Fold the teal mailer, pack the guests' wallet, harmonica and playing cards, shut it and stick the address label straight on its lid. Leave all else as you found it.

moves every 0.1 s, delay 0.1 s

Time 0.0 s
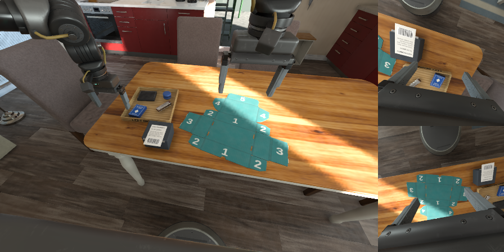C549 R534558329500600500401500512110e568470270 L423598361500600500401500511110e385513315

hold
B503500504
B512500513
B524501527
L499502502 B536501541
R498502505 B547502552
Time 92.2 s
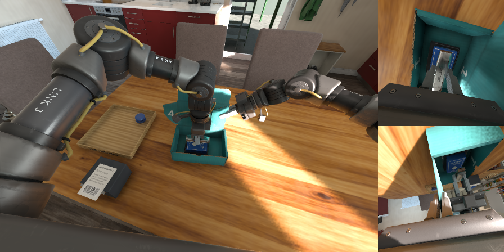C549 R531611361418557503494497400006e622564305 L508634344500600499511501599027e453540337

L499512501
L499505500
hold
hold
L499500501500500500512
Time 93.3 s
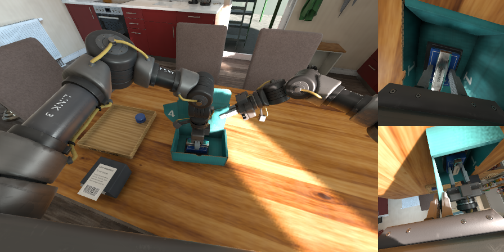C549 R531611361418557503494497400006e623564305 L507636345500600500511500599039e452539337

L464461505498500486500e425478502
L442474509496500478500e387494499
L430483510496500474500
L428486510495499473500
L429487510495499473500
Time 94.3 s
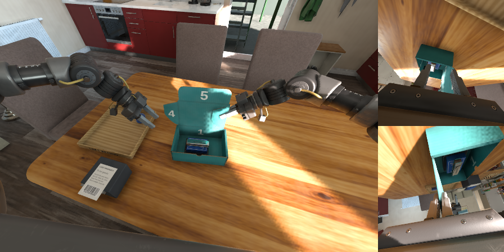C549 R531611362418557504494497400006e623564305 L461614361568573490511503599048e375549320

L513490561498500484500
L513492549498499487500
L513496525
L512498506
hold
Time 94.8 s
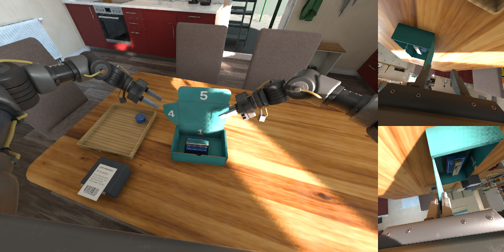C549 R531611361418557503494497400006e623564305 L465611382581557488511504599048e387554328

hold
hold
hold
hold
L514500494
L526500486
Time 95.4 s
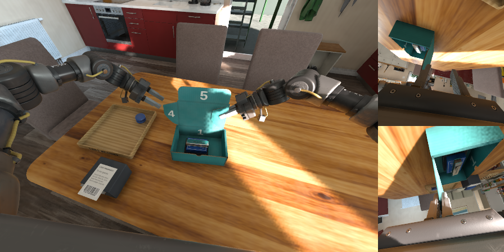C549 R531611361418557503494497400006e623564305 L466610382581558489511504599048e387554328

L527499474e492503495
L517499467
L514498464
L520498466500501499500
L529499475
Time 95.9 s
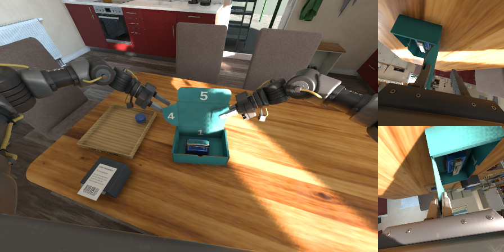C549 R531610361418557502495497400007e623564305 L477610369581558489511504599048e381556325

R500501501502501500500 L535500483502501499500
R499501495510501499500e511500490 L525502485509500499500
R498502488519501498500 L510504483518500498500
R497503482525501497500 L499505482524499497500
R496505480526500497500 L497506482526500496500
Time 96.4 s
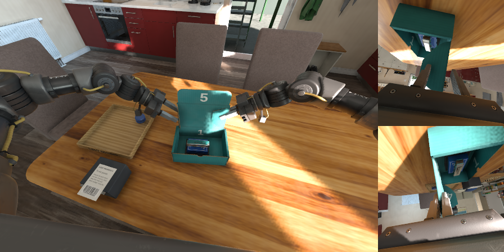C549 R531611358419557512494513401006e628565299 L486611359582558497512488599048e378559322

R497507482526500497500 L498509484526500496500e477512481
R497508484526500497500 L499511484526500496500
R497510484526500497500 L499512485526499497500
R497511484526500497500 L498513485525500497500
R497513485526500497500 L498514487525500497500
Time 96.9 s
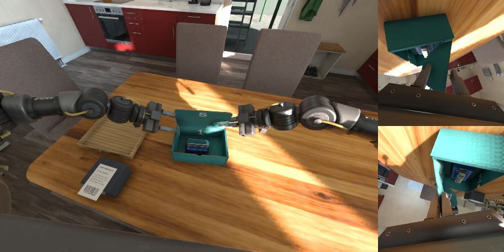C549 R530614350422550537496554416006e637573289 L485615352585549521510446584048e369568314

R498513487524500497500 L495514489524500497508
R499509492516500498500e504515488 L479505492516500498500
Re501505496 L463493495505499500500
R500502500501500499500 L468474497492497509500
R500501500 L485461496482494518500
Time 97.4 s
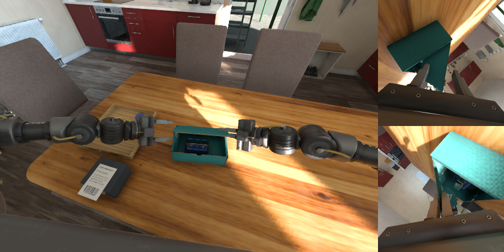C549 R530618346423541549498575434006e639580284 L476617347585541533508427568056e359569303

R500501500e500499501 L499450497477492524500e525424533
L504450497476490526500e540415539
L512455496476490526500e558413540
L523462495477489526500e575420540
L541475493478490524500e592432539
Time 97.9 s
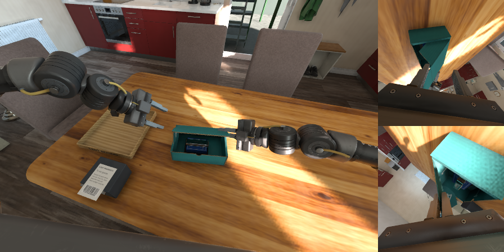C549 R529618346423541549498575434006e639580284 L477595345559578520519462591056e380532320

L556488491480491522500
L565496490482492520500
L562499490484493518500
L542503492489496512500
L518507495
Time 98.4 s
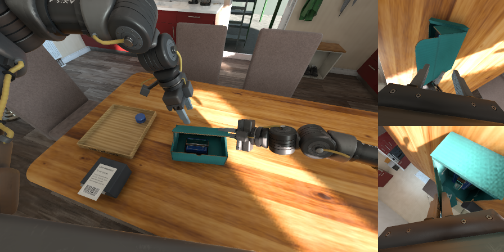C549 R529618346423541549498575434006e638580284 L503590341528596499512498599056e425516332

L501507498
hold
hold
hold
L501513496503499500500
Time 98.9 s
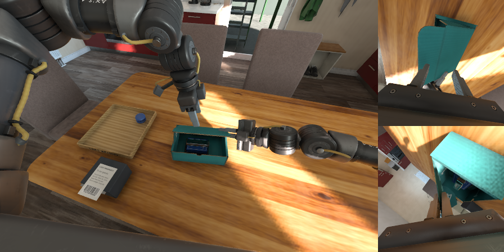C549 R529618346423541549498575434006e639580284 L505592340526597497512500599056e427517332

L501526492506499499500
L500534487506499499500
L500533488506500499503e503515506
L499535494510500499500
L500536502515500499491
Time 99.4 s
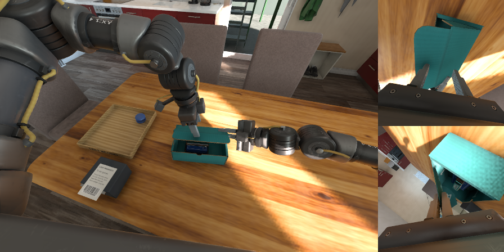C549 R530619346424542549499575434006e638580284 L506604335527596505511492599057e428524335

L501531512518500498500
R499497499500500502500 L502525518518500498485
R499501497504499502500 L501518515517500498500
R498503494509499501500 L500516505516500499500
R499506493512499500500 L500516498515500499500
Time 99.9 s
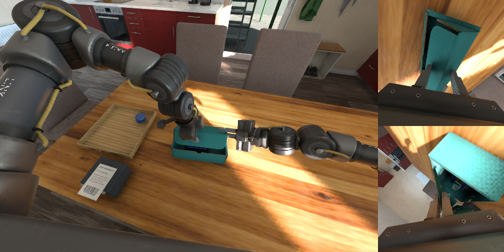C549 R530619346424540551499578437006e639582283 L506616340530590531510465593045e433530337

R499506493513499500500 L499515496514500499500
R499507494513499500500 L499515496513500499500
R498507494514499499500 L499515497513500499500e538505497
R499508495514500499500 L499516497514500499500e548499493
R499507496513500499500 L500514497513500499500e552496489
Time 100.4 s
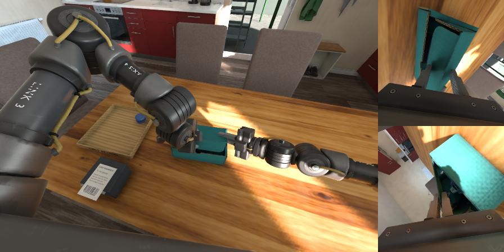C549 R529623343425530559501590456006e639592276 L506622338532580551509444582046e450531336

R499505497508500500500 L500510498508500499500e537499491
hold
hold
L499501501500500500500
hold
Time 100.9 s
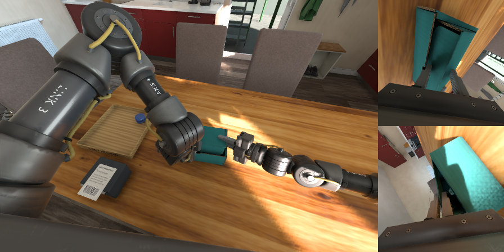C549 R529625342425525562502594465006e638595275 L506625337533574559508436576046e459531334

hold
R499498500500502502510
R498497500500504504508
R498496500500506505500
R501498498500507504500
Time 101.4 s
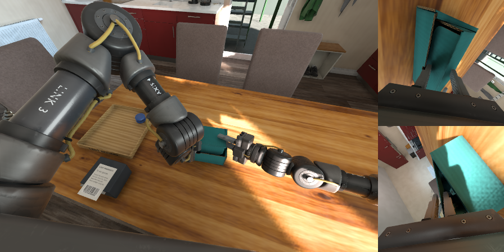C549 R529624342427523564498593465015e637598274 L506625337533574559508436576046e459531334

R511495489
R521492479
R530489473
R532487474497500501500
R535479481490500502500
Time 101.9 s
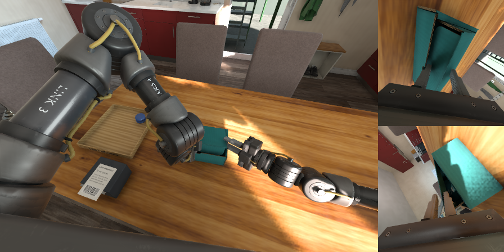C549 R535622336430521568494593465015e642596266 L506625337533574559508436576046e459531334

R538471488482500504500 L499502501498500501500
R539466494478500504500 L498502500491500504500
R537467496478500504500 L498502500483501507507
R525478497485500502500 L498502499477502509500
R511490499492500501500 L499503498475503509511
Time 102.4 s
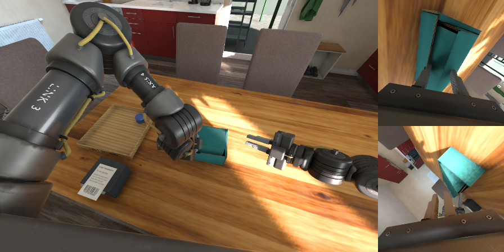C549 R555607330428535560488579440014e655570251 L505626337528583548512448584046e447531337

L499505496474502507500
L500506496474501506513
L500508495474501505500
L500509496476500504500e493511503
L500509498482500503500
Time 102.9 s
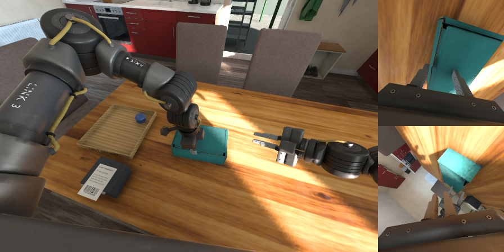C549 R556606329428537559488576437014e655569251 L505628335519598508519489598058e437535338

L500509499489500502500
L500506499495500501500
hold
hold
R492505505490502496526e494494524 L500487500
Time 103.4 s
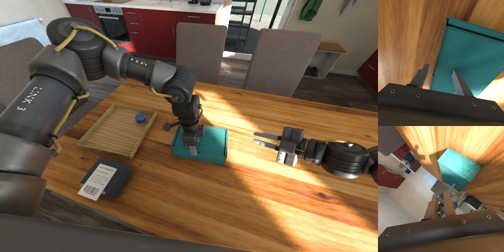C549 R556606329428537559488576437014e655569251 L505631334516598494518503598058e437537339

R484509510479505492500 L500472500
R479509514473507488500 L499460501
R479510515472508487500 L498463500
R480510515472509487500 L499475500
R482511514472509487500 L500489500
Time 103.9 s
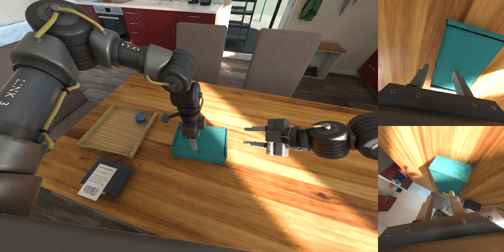C549 R548610335441566546490551415040e644560281 L505617334517598494518503598058e435527336

R482511513472509487500
R481510514472509487500e444467559
R480510514471509487500e441471553
R482509512474508489500e444478542
R487506507483505493500e462489526
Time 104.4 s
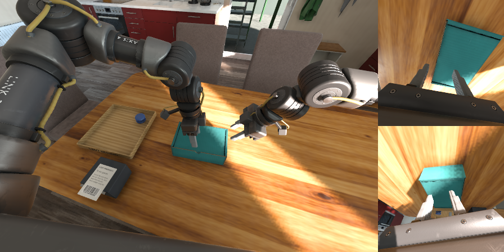C549 R539615342462591516483510402040e618546308 L505616334516598494518503598058e435527336

R495502503493502497500
hold
hold
L500500499
B497500502
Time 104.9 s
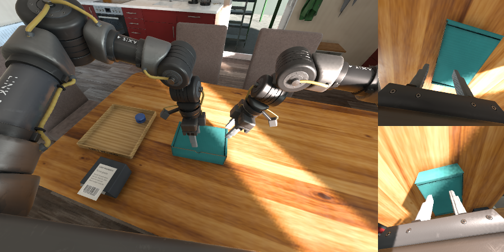C549 R537615343466594507480500402040e614545311 L505615334516598494518503598058e435526336

B490500506
R500500499 B478500513
L500498498500500500500 B466499520
L499498497 B455499527
B448498531
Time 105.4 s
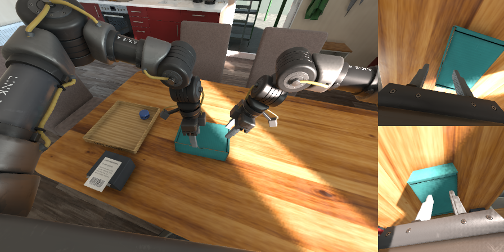C549 R537616343466594507480500402040e612545308 L505616334516598493518504598058e433526332

R499499499 B440498534
B435498537
L500499499 B431498539
B431497541
R499499499 L499499499 B433497540
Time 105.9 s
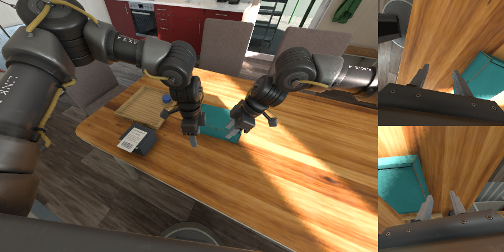C549 R537615343466594507480500402040e612545309 L505615334516598493518503598058e433527332

B435498537
B440498532
B448498529
B457499525
B468499518
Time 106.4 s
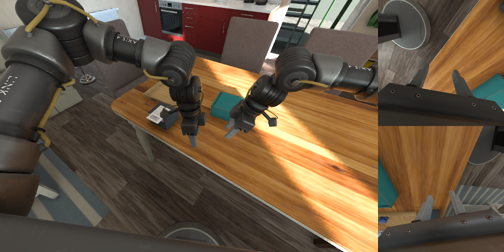C549 R537615343466594507480500402040e614545311 L505615335516598494518503598058e435527337

R502502502 L501501502 B480500511
L502501502 B491500505
hold
hold
hold
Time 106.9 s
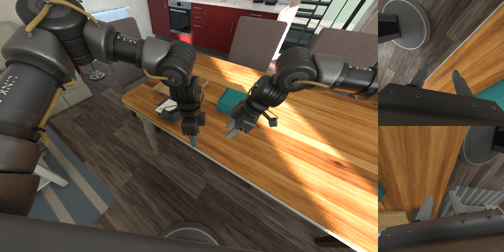C549 R537616343466594507480500402040e614545310 L505615334516598494518503598058e435527336

R499499499
hold
hold
hold
L478497515512503495468
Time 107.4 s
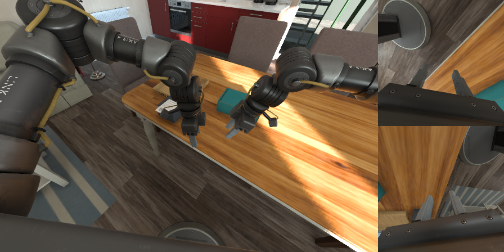C549 R537616343466594507480500402040e614545310 L505615334516598493518503598058e435527336

L457494529523505490500
L442492537530507487500
L441494537531507487500
L442497538532507488500e409524477
L446502537531506489500
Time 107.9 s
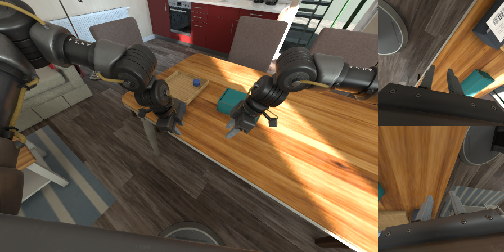C549 R537615343466594507480500402040e615545310 L486613347532591525524466591026e408528332

L450507534530505490500
L451511532529504491500
L455513531528504492500
L460514531528503492500
L469518534530503492500e465561454
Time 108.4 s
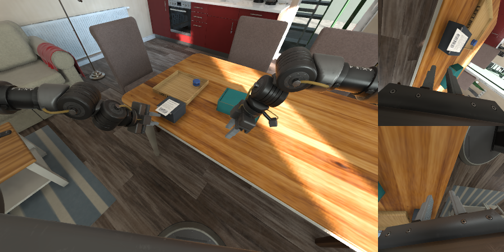C549 R537615343466594507480500402040e615545310 L462616363549563560522424562026e367554313

L487524537531502492500e495560481
L502530538530501493500
L510524528520500496500
L509511517510500498500
L507501507
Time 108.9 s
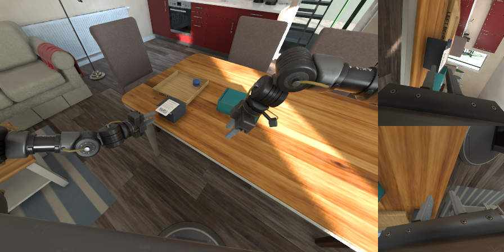C549 R537616343466594507480500402040e614545310 L456629379555526579515403521026e364583304

hold
hold
L501500500
hold
hold
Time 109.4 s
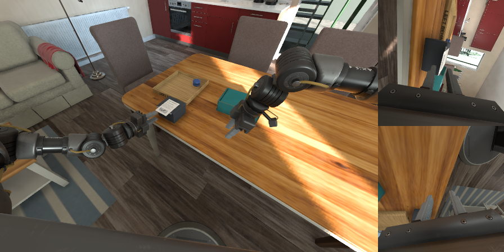C549 R537616343466594507480500402040e614545310 L457629381555524580514403520026e365584305

hold
L501500500
L501500500
hold
hold
L504501507
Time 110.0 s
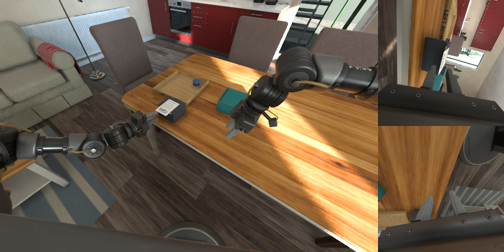C549 R537616343466594507480500402040e614545310 L457629381555524580514403520026e365584305

L509502515
L512502519
L511502517
L510502515
L508502512500500500475
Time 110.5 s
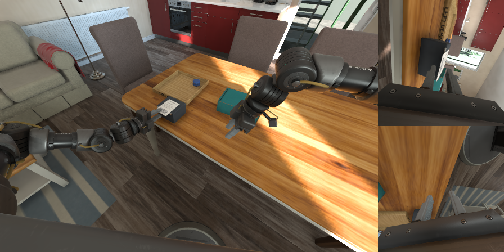C549 R537616343466594507480500402040e614545310 L462630388556524580514403520026e371585310

L506502508
L502502503
hold
hold
hold
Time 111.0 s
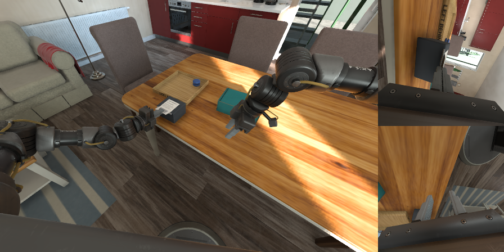C549 R537616343466594507480500402040e614545311 L463629391556523580513403519000e372586312

hold
hold
hold
L498496498
L497486495e492485499
L492471488
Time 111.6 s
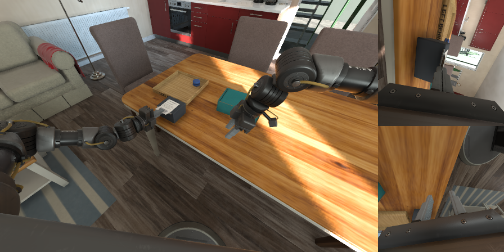C549 R537616343466594507480500402040e614545310 L463629390556523580513403519000e371584311

L488461482
L485456479
L486459480
L491473487
hold
